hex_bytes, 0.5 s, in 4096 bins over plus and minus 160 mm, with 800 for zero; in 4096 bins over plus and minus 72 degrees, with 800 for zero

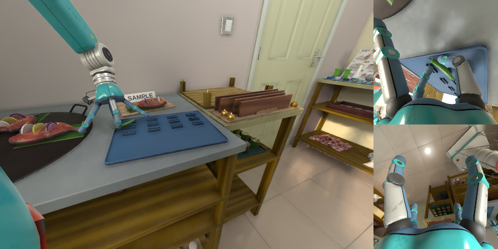R 435 -91 -164, 0 100 0, -77 0 64, 126, tips 0 -73 123, 72 0 123, 0 72 123, -72 0 123. L -216 199 389, 27 88 -38, -49 47 73, 17, tips 0 15 123, 95 0 110, 0 -16 123, -95 0 110. Base. Head 40 27. Camera 221, 0 45 89, 100 0 0

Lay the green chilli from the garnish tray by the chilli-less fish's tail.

800800800800800800000800800800800800800800800800800800800800800800800800800FFF8007AF7E78008008008008567E7800800800800800800800800
